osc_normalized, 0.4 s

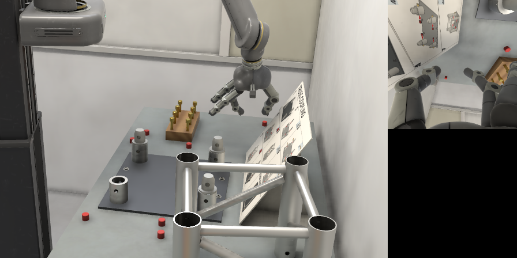R 620 67 162, 16 31 -94, -96 25 -8, 54, tips 0 -40 176, 30 125 157, 0 37 178, -30 125 157. Base. Camera 237 -1446 775, 12 91 -41, 99 -11 4

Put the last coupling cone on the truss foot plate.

[0.359, 0.477, -0.044, 0.157, -0.021, -0.127, 0.29, 0.000, 0.000, 0.000, 0.000, 0.000, 0.000, 0.000, 0.000, 0.000, 0.000, 0.000, 0.000, 0.000, 0.000, 0.000]
